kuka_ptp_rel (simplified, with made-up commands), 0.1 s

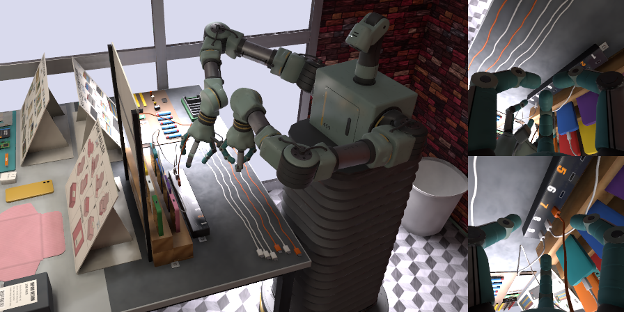R joints 113 51 -124 124 96 -78 110, 484 -272 135, 32 -5 -95, 92 -21 33, 71, tips 0 -44 147, 37 22 147, -38 22 147. L joints 93 2 -82 100 -127 114 125, 409 -99 199, 4 -9 -100, 43 90 -6, 17, tips 0 18 132, 14 -8 132, -14 -8 132. Torso joints 370. Base. Camera 1034 944 1116, -41 -70 -59, -87 49 3

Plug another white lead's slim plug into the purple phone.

R: PTP_REL {A1 1.99, A2 1.78, A3 0.40, A4 -0.01, A5 2.97, A6 -1.12, A7 -4.38}
R: GRIP(71.8)
L: PTP_REL {A1 -1.80, A2 -1.96, A3 -2.22, A4 -2.61, A5 -0.62, A6 -1.53, A7 -1.83}
L: GRIP(10.8)
L: SET_index({index_x 1.2, index_y -0.8, index_z 0.6})
L: SET_middle({middle_x -1.0, middle_y -0.3, middle_z 0.3})
